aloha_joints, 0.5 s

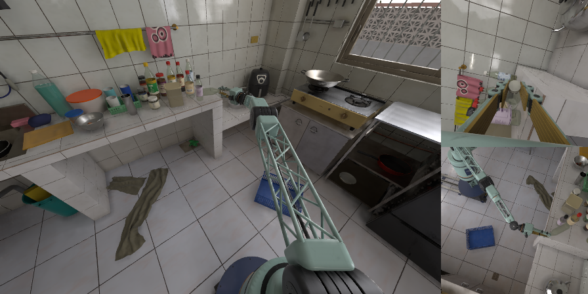R joints 5 87 25 -74 -41 149, 1407 107 876, 81 57 -10, -3 -14 -99, 32. Torso joints 16. Base. Head -4 44. Camera 62 204 1450, 72 -5 -69, -7 -100 0
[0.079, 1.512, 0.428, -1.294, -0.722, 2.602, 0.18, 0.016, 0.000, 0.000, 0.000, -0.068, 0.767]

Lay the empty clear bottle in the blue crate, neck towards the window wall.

[0.106, 1.525, 0.393, -1.339, -0.754, 2.648, 0.12, 0.016, 0.000, 0.000, 0.000, -0.068, 0.767]
